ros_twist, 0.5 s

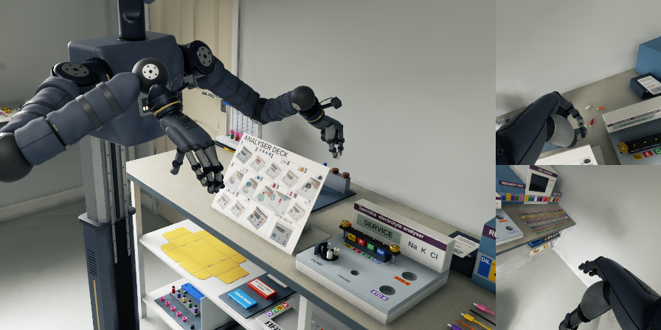R 488 -257 458, 0 0 -100, 100 0 0, 96, tips 15 -12 123, 21 106 124, 4 106 125, -13 107 122, -28 104 102. L 498 411 310, 29 -2 -96, -11 -99 -1, 2, tips 16 -36 124, 16 -61 126, 7 -45 62, -10 -42 56, -22 -42 51. Base. Camera 1116 -1003 894, -52 76 -39, 82 57 3

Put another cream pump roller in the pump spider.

right_twist: {linear: {x: 0.000, y: 0.000, z: 0.000}, angular: {x: 0.00, y: 0.00, z: 0.00}}
right_gripper: {position: 0.096}
right_thumb: {thumb_x: 0.000, thumb_y: 0.000, thumb_z: 0.000}
right_index: {index_x: 0.000, index_y: 0.000, index_z: 0.000}
right_middle: {middle_x: 0.000, middle_y: 0.000, middle_z: 0.000}
right_ring: {ring_x: 0.000, ring_y: 0.000, ring_z: 0.000}
right_little: {little_x: 0.000, little_y: 0.000, little_z: 0.000}
left_twist: {linear: {x: 0.061, y: -0.149, z: -0.083}, angular: {x: 0.01, y: 0.00, z: 0.18}}
left_gripper: {position: 0.000}
left_thumb: {thumb_x: 0.000, thumb_y: 0.000, thumb_z: 0.000}
left_index: {index_x: 0.000, index_y: 0.000, index_z: 0.000}
left_middle: {middle_x: 0.000, middle_y: 0.000, middle_z: 0.000}
left_ring: {ring_x: 0.000, ring_y: 0.000, ring_z: 0.000}
left_little: {little_x: 0.000, little_y: 0.000, little_z: 0.000}
cmd_vel: {linear: {x: 0.000, y: 0.000}, angular: {z: 0.000}}
